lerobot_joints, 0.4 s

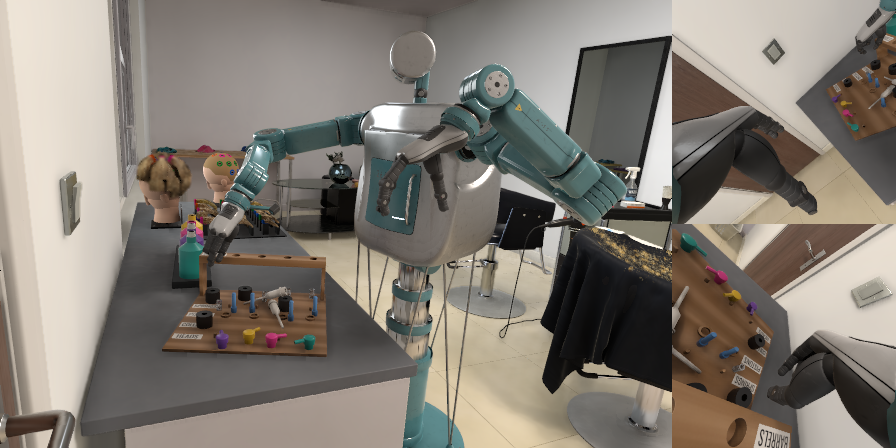R joints 82 27 -96 84 45 -47 30, 601 -94 124, 21 -19 -96, 76 64 4, 11, tips 15 29 125, 15 65 125, 7 44 75. L joints 40 68 -4 117 76 -91 14, 438 381 339, 0 0 -100, -97 26 0, 96, tips 15 12 123, 21 -106 124, 4 -106 125. Torso joints 365. Base. Camera 976 883 476, -58 -78 -24, -81 59 6
{"right_j1.pos": 81.7, "right_j2.pos": 27.0, "right_j3.pos": -95.8, "right_j4.pos": 83.8, "right_j5.pos": 45.0, "right_j6.pos": -46.9, "right_j7.pos": 30.3, "right_grip.pos": 11, "right_thumb_x.pos": 14.9, "right_thumb_y.pos": 28.6, "right_thumb_z.pos": 124.8, "right_index_x.pos": 15.2, "right_index_y.pos": 65.0, "right_index_z.pos": 125.2, "right_middle_x.pos": 6.6, "right_middle_y.pos": 43.6, "right_middle_z.pos": 74.5, "left_j1.pos": 39.5, "left_j2.pos": 68.4, "left_j3.pos": -3.8, "left_j4.pos": 116.6, "left_j5.pos": 76.4, "left_j6.pos": -91.2, "left_j7.pos": 14.4, "left_grip.pos": 100, "left_thumb_x.pos": 15.2, "left_thumb_y.pos": 12.0, "left_thumb_z.pos": 123.1, "left_index_x.pos": 21.2, "left_index_y.pos": -105.6, "left_index_z.pos": 124.2, "left_middle_x.pos": 4.1, "left_middle_y.pos": -106.2, "left_middle_z.pos": 125.3, "t1.pos": 364.9, "forward.pos": 0.0, "left.pos": 0.0, "turn_left.pos": 0.0}

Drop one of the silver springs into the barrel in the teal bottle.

{"right_j1.pos": 75.8, "right_j2.pos": 20.5, "right_j3.pos": -93.3, "right_j4.pos": 66.5, "right_j5.pos": 65.5, "right_j6.pos": -35.1, "right_j7.pos": 15.3, "right_grip.pos": 11, "right_thumb_x.pos": 15.0, "right_thumb_y.pos": 28.4, "right_thumb_z.pos": 124.9, "right_index_x.pos": 14.6, "right_index_y.pos": 65.0, "right_index_z.pos": 125.3, "right_middle_x.pos": 6.5, "right_middle_y.pos": 43.5, "right_middle_z.pos": 74.7, "left_j1.pos": 39.5, "left_j2.pos": 68.4, "left_j3.pos": -3.7, "left_j4.pos": 116.6, "left_j5.pos": 76.4, "left_j6.pos": -91.2, "left_j7.pos": 14.4, "left_grip.pos": 100, "left_thumb_x.pos": 15.2, "left_thumb_y.pos": 11.9, "left_thumb_z.pos": 123.1, "left_index_x.pos": 21.2, "left_index_y.pos": -105.6, "left_index_z.pos": 124.3, "left_middle_x.pos": 4.1, "left_middle_y.pos": -106.1, "left_middle_z.pos": 125.3, "t1.pos": 364.9, "forward.pos": 0.0, "left.pos": 0.0, "turn_left.pos": 0.0}
